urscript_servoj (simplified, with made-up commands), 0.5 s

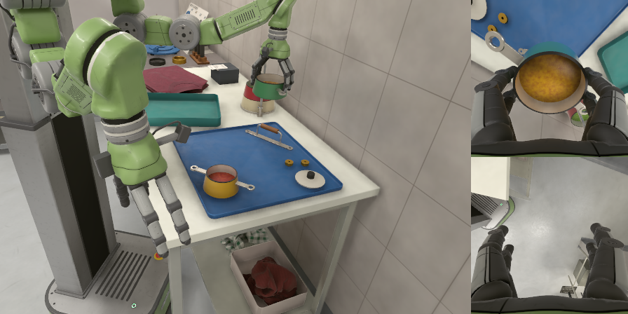R joints 41 -17 89 48 123 152 120, 427 -457 229, 14 1 -99, 74 -66 10, 126, tips 18 -74 147, 18 74 147, -18 74 147, -18 -74 147. L joints 9 1 77 38 111 159 81, 541 269 217, -1 -1 -100, -94 34 0, 101, tips 19 60 148, 18 -57 148, -18 -57 148, -18 59 148. Torso joints 795. Base. Camera 615 -825 602, -14 83 -53, 98 20 6
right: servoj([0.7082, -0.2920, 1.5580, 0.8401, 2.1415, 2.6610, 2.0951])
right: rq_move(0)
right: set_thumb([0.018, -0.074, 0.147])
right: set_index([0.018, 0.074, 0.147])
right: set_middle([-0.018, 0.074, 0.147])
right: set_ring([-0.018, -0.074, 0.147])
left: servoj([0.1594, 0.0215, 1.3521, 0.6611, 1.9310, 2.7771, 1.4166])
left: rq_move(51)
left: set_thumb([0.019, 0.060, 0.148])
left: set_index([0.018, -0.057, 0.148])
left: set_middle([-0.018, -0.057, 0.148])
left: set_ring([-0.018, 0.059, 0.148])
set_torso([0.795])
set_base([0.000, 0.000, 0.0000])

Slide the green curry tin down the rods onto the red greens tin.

right: servoj([0.7095, -0.2953, 1.5604, 0.8414, 2.1411, 2.6618, 2.0935])
left: servoj([0.3304, 0.4150, 1.2851, 0.3406, 1.9289, 2.7728, 1.1534])
left: rq_move(82)
left: set_thumb([0.019, 0.031, 0.148])
left: set_index([0.018, -0.012, 0.144])
left: set_middle([-0.018, -0.013, 0.144])
left: set_ring([-0.018, 0.013, 0.145])
set_base([0.000, 0.000, 0.0002])
